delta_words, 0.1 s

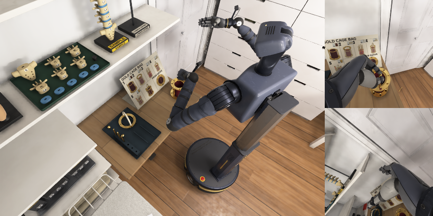R 299 685 1178, -85 4 -52, -51 9 85, 96, tips 15 -12 123, 21 106 124, 4 106 125, -13 107 122, -28 104 102. L 179 969 973, 32 81 49, 80 4 -59, 0, tips 15 -35 125, 16 -56 126, 7 -44 67, -10 -41 60, -21 -40 54. Base. Camera 2058, 0 82 57, 100 0 0

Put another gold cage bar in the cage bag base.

R right 0t500500500 L down 7 tipright 2t502495499i501505499m500500501r500500500l501500501 B500500500
